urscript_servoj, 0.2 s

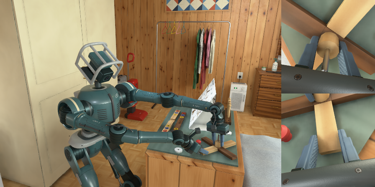R joints 79 -13 -84 33 -76 35 -34, 639 215 872, 36 74 -57, 91 -42 2, 35. L joints 94 12 -101 11 -82 84 -95, 681 311 890, 12 5 -99, -99 7 -12, 34. Torso joints 295. Base. Camera 1059 -789 1544, -62 72 -31, 76 65 -1
servoj([1.3850, -0.2238, -1.4695, 0.5825, -1.3319, 0.6091, -0.5955]) # right
rq_move(174) # right
servoj([1.6322, 0.2146, -1.7574, 0.1999, -1.4350, 1.4710, -1.6500]) # left
rq_move(176) # left
set_torso([0.295])
set_base([0.000, 0.000, 0.0000])

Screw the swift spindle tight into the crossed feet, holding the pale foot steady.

servoj([1.3809, -0.2256, -1.4619, 0.5768, -1.3243, 0.6075, -0.5992]) # right
rq_move(255) # right
servoj([1.6337, 0.2377, -1.7519, 0.2526, -1.4454, 1.4496, -2.0902]) # left
rq_move(255) # left
set_base([0.000, 0.000, 0.0001])
